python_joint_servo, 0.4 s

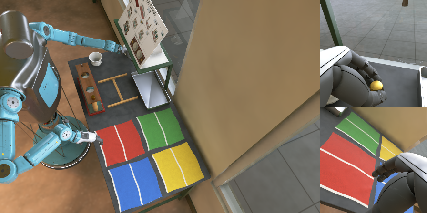R joints 46 78 -54 135 47 -63 52, 404 -287 173, 0 0 -100, 98 18 0, 87, tips 15 -4 124, 21 97 126, 4 97 125. L joints 19 39 -14 92 7 -58 97, 575 421 78, 54 -26 -80, -44 -90 0, 16, tips 16 -31 124, 21 -62 125, 4 -62 125. Torso joints 359. Base. Camera 675 -788 1500, 7 50 -86, 99 5 10
right.servo_j([0.805, 1.363, -0.939, 2.361, 0.823, -1.093, 0.901])
right.gripper.move(0.087)
right.move_thumb(0.015, -0.004, 0.124)
right.move_index(0.021, 0.097, 0.126)
right.move_middle(0.004, 0.097, 0.125)
left.servo_j([0.332, 0.680, -0.242, 1.609, 0.126, -1.007, 1.689])
left.gripper.move(0.016)
left.move_thumb(0.016, -0.031, 0.124)
left.move_index(0.021, -0.062, 0.125)
left.move_middle(0.004, -0.062, 0.125)
torso.move(0.359)
base.move(0.000, 0.000, 0.000)

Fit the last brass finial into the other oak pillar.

right.servo_j([0.806, 1.363, -0.939, 2.362, 0.823, -1.094, 0.901])
right.move_index(0.021, 0.098, 0.126)
left.servo_j([0.169, 0.766, -0.161, 1.898, 0.152, -1.153, 1.752])
left.gripper.move(0.001)
left.move_thumb(0.017, -0.045, 0.120)
left.move_index(0.021, -0.052, 0.122)
left.move_middle(0.005, -0.058, 0.123)
